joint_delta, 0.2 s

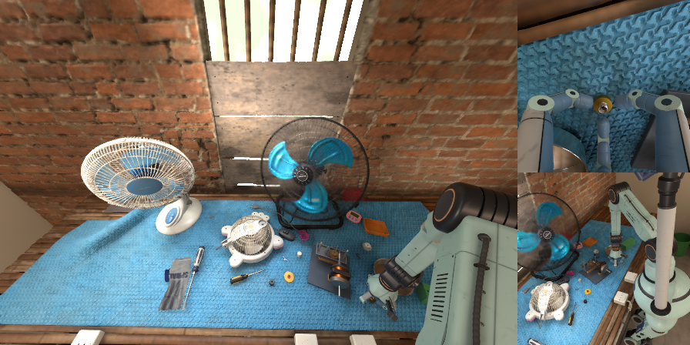R joints 36 53 115 28 8 -110, 318 -249 728, 0 1 -100, 68 73 0, 35, tips 0 -25 133, 22 12 133, -22 13 133. Torso joints 302. Base. Camera 57 211 1569, 80 1 -60, 1 -100 0

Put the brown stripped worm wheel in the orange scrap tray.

R501473513459513541499t500500500i500501500m500500500
